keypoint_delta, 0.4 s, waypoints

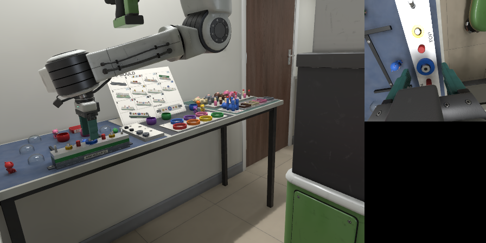R -362 284 911, 0 100 0, 64 0 -77, 70. Base. Camera 1171, -2 27 96, 100 7 0

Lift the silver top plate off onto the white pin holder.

R500535500 B500500500
